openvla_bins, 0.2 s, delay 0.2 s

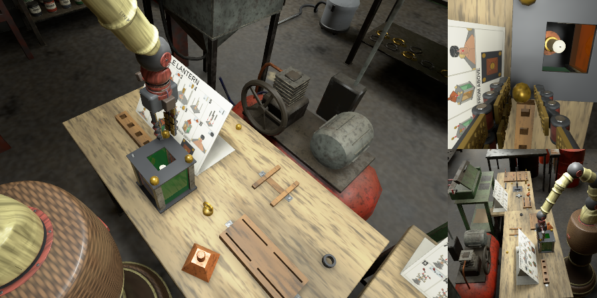R -184 -55 865, -7 61 79, -68 56 -48, 31. Camera 863, 6 -61 -79

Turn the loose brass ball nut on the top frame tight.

128 129 128 134 76 62 61
